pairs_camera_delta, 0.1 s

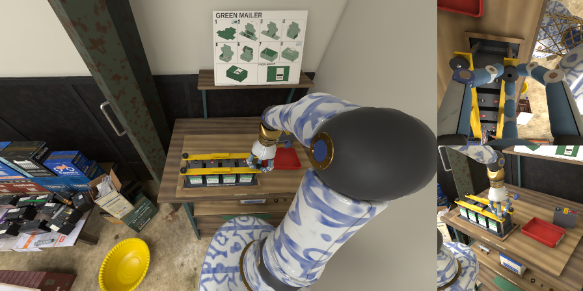R 169 85 664, 0 68 74, -35 69 -64, 21, tips 0 -19 146, 16 9 145, -16 9 146. Base. Camera 1549, 0 -67 -74

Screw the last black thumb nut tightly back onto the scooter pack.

position x=+1 y=+1 z=+1 grip=-15 thumb thumb_x=+0 thumb_y=+13 thumb_z=-6 index index_x=-14 index_y=-10 index_z=-8 middle middle_x=+16 middle_y=-9 middle_z=-9 | base forward=+0 left=+0 turn_left=+0.0
